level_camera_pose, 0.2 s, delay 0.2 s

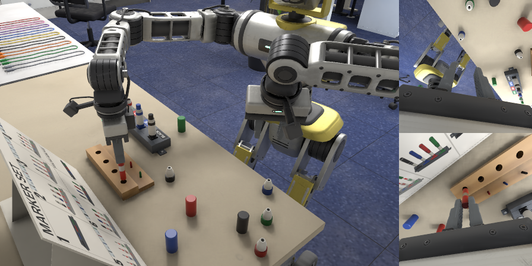R -187 491 611, 0 100 0, -31 0 95, 13. L 148 391 565, 4 92 38, -99 0 11, 35. Base. Camera 601, 0 57 82, 100 -1 0
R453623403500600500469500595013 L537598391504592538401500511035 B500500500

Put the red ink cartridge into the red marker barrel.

R452607417500600500469500595007
